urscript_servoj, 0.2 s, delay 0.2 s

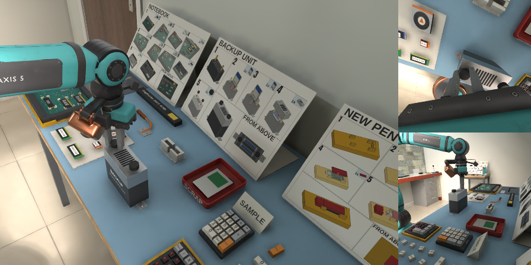R joints 11 -4 107 0 77 155, 599 -108 130, 0 0 -100, 23 -97 0, 23. Camera 186 -557 651, 70 35 -63, 50 -86 8
servoj([0.1972, -0.0720, 1.8716, -0.0003, 1.3405, 2.7084])
rq_move(201)

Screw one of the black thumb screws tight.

servoj([0.1972, -0.0718, 1.8699, -0.0005, 1.3430, 2.5161])
rq_move(176)
